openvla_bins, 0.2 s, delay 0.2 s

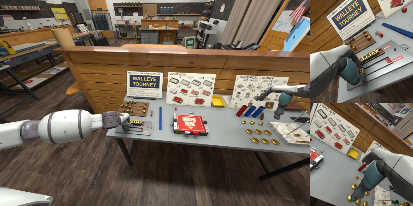R 625 19 571, 0 74 67, 12 -66 74, 119, tips 21 -14 152, 30 130 154, 6 130 155. L -209 180 775, 0 75 66, -4 66 -75, 11, tips 22 -36 153, 23 -79 155, 9 -56 79. Base. Head 7 42. Camera 688, 0 -74 -67

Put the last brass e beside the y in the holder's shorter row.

128 128 128 128 128 128 255 128 128 128 128 128 128 128 128 128 128 128 128 128 128 128 37 128 128 128 128 128 128 128 128 130 128 128 128 128 128
